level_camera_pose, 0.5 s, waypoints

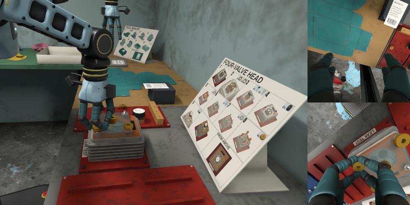R -133 297 527, 0 100 0, 36 0 93, 0, tips 19 -9 130, 19 6 129, -19 8 130, -19 -1 127. L -197 123 1111, 0 100 0, 48 0 -88, 112, tips 19 66 131, 19 -66 131, -19 -66 131, -19 66 131. Base. Camera 1213, 3 38 92, 100 -7 0
R467574382500600500536500593000t500500500i500500500m500500500r500500500 L451531528500600500548500412112t500500500i500500500m500500500r500500500 B500500500

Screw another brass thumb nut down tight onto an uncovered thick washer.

R467574382500600500453500588030t499486501i500517502m500516501r500477504
